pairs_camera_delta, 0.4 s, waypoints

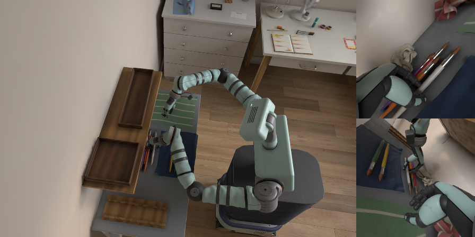R -55 -24 1509, -9 59 80, -67 56 -48, 16, tips 13 25 104, 18 53 105, 4 54 106. L -127 156 1448, -5 55 83, 99 12 -3, 17, tips 13 -25 105, 17 -54 105, 3 -54 105. Base. Camera 2111, 4 -55 -83

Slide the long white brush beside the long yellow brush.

R: position x=+0 y=+0 z=+0 grip=+1 thumb thumb_x=+0 thumb_y=+0 thumb_z=+0 index index_x=+0 index_y=+0 index_z=+0 middle middle_x=+0 middle_y=+0 middle_z=+0 | L: position x=+1 y=+2 z=+3 rotation rx=-0.1 ry=+0.4 rz=-0.2 grip=-1 thumb thumb_x=+0 thumb_y=+0 thumb_z=+0 index index_x=+1 index_y=+1 index_z=+0 middle middle_x=+0 middle_y=+1 middle_z=+1 | base forward=+0 left=+0 turn_left=+0.0
